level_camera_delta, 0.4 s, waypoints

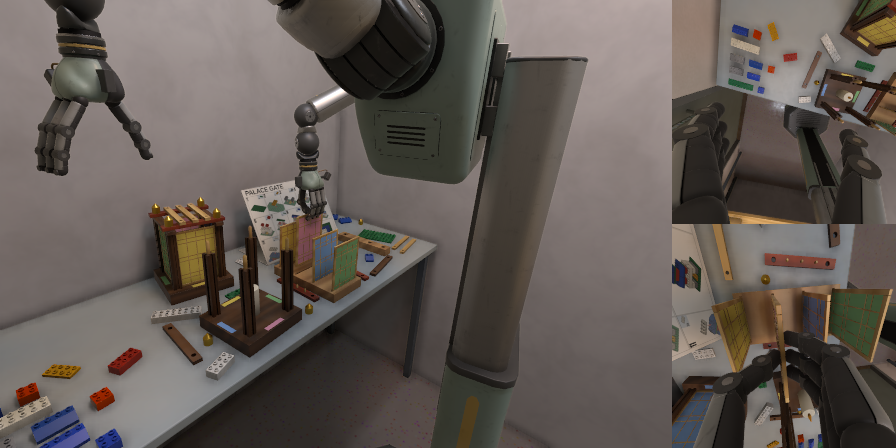R -69 369 1095, 7 100 -6, 77 -10 -63, 0, tips 0 -11 145, 23 7 147, 0 7 146, -23 7 147. L -379 107 572, -1 100 1, 46 0 89, 126, tips 0 76 145, 23 -74 147, 0 -74 147, -23 -74 147. Base. Camera 604, 1 34 94, 100 -4 0

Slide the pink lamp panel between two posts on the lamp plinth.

R486422461500499500499t500513494i500493498m500495498r500493497 L500500500 B500500500
